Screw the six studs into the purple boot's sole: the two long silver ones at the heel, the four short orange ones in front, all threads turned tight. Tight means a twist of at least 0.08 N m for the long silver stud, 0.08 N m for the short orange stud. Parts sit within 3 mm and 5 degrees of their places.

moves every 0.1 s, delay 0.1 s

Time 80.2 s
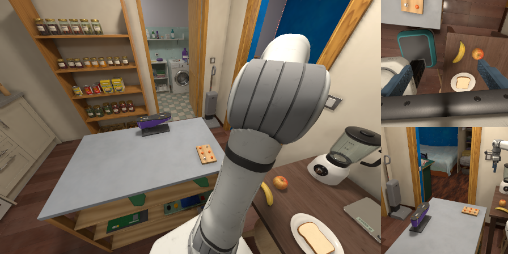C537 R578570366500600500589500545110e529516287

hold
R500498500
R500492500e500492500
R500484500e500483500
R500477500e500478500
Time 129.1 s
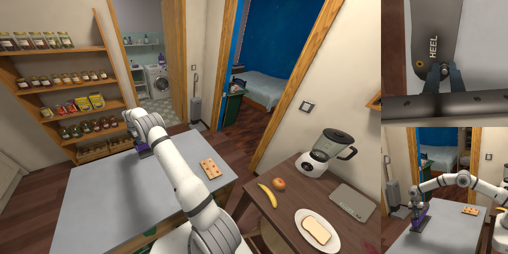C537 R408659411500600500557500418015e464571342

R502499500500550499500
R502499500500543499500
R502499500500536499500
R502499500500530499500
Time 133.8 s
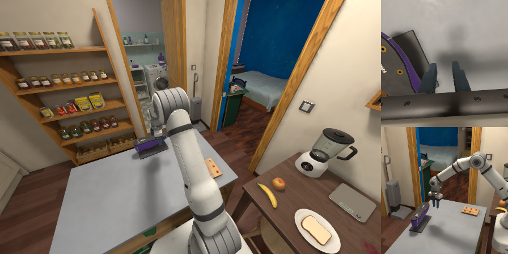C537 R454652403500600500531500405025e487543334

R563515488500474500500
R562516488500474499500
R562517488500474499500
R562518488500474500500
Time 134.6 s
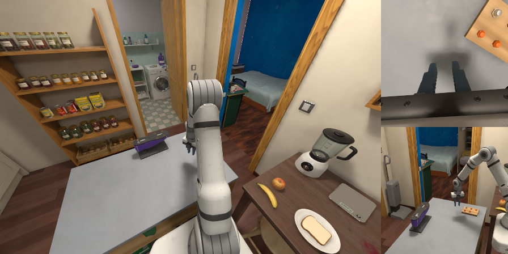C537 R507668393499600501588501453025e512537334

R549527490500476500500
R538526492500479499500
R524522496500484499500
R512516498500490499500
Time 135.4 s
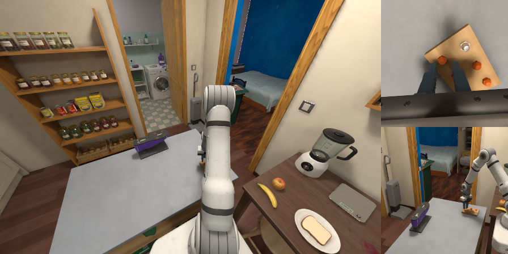C537 R528682389500600500600500491025e525543342

hold
R498505500
R497511501
R498514501
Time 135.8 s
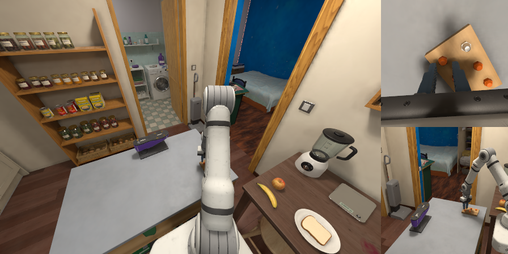C537 R527684390500600500600500491025e524544343

R499512501
R500509500
R500506500
R500503500
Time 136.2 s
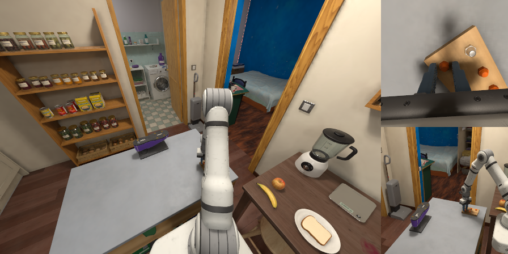C537 R527688390500600500600500491025e524547346

hold
R500500500500501500475
hold
R500500500500500500500
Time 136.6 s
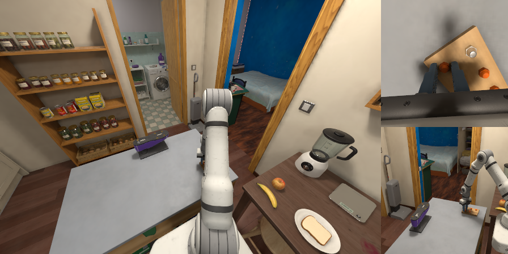C537 R527689390500600500600500490018e524548347

hold
hold
hold
R500492500
R499483501500498500500
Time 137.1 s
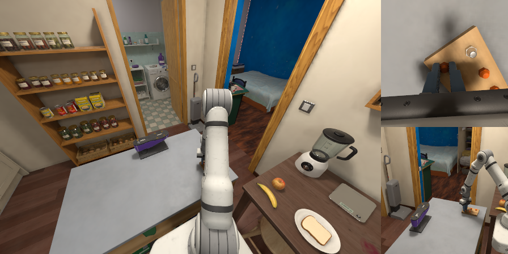C537 R527689390500600500600500491015e524548347

R494472504500486500500
R486464508500473500500
R473461516500459500500
R461462522499450500500
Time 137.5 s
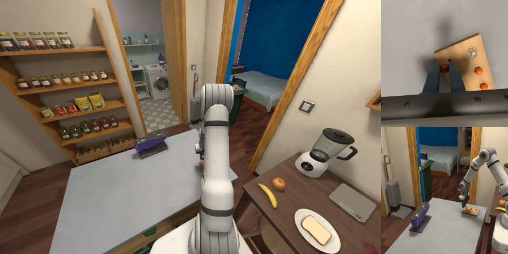C537 R522676392500600501598500518015e522542341

R455466526499445500500
R452470528500445501500
R451473529500445501500
R450476529500445501500
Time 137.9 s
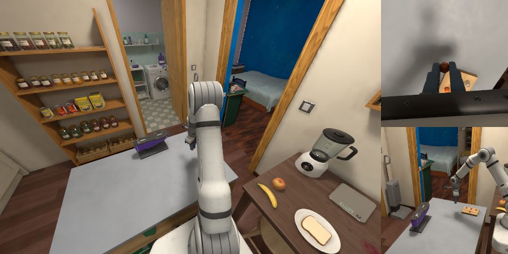C537 R503662403500600500556500583015e513539337

R449479530500444500500
R449480530500444501500
R448482531500445501500
R448485531500445501500
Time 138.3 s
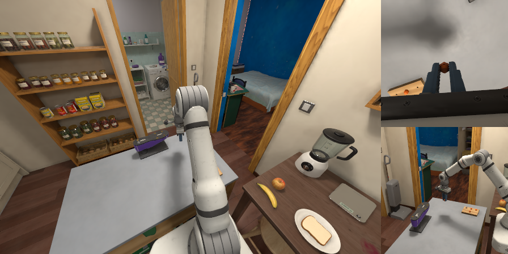C537 R482653416500600499478501597015e503543340

R447488531501445501500
R448492531501446501500
R454498527501449501500
R462505522500455501500
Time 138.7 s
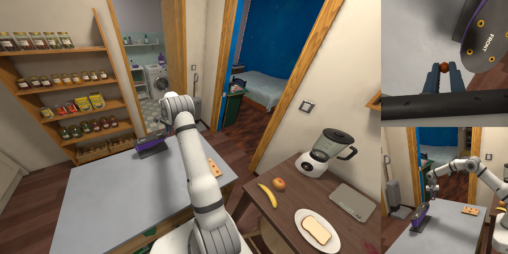C537 R459648429501600500415501552015e492554347

R475510514500465501500
R488511507500476500500
R496507502501488500500
hold
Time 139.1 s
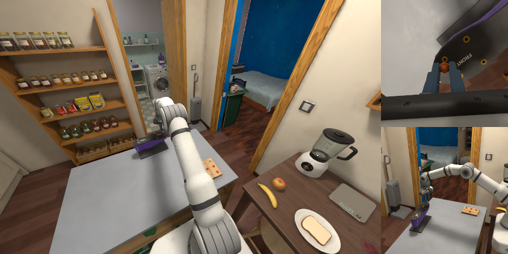C537 R450652434501600500400501509015e485566352

hold
hold
R501505500
R501510499
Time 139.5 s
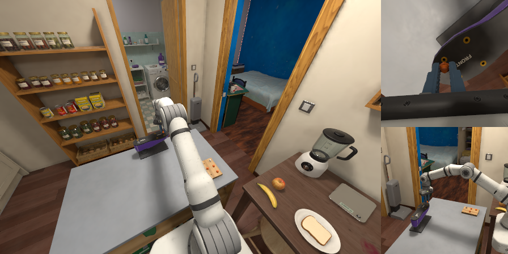C537 R450652434501600500400500508015e485566352

R501512499
R500511500
R500508500
R500506500
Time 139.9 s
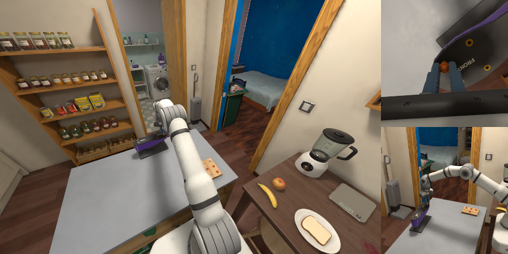C537 R450657434501600500400501508015e485567353

R500503499
R500502499
hold
hold
R500502500500525500500
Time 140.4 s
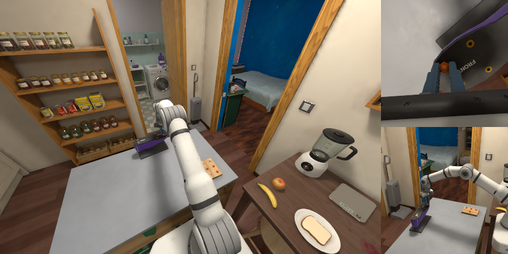C537 R450658434501600501400501508015e485568353

R500502500500550500500
R500502500500560500500
R500502500500561500500
R500502500500562500500
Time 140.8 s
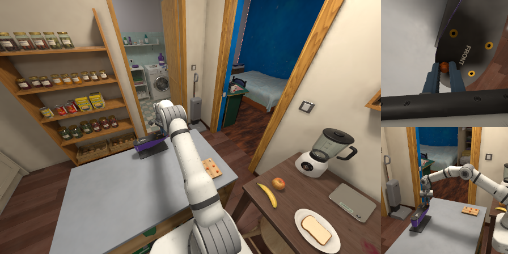C537 R450658434500600500427500568015e485568354

R500502500500562500500
R500501500500562500500
R500501500500562500500
R500501500500562500500
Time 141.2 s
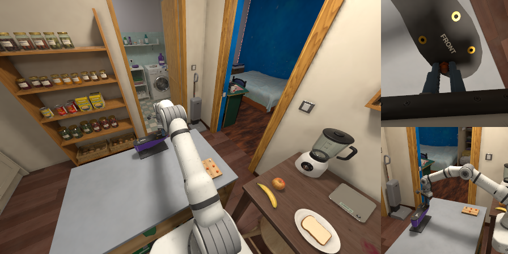C537 R450658434500600500508500600015e485568354

R500501500500562500500
R501501500500562500500
R501501500500562500500
R501501500500561500500
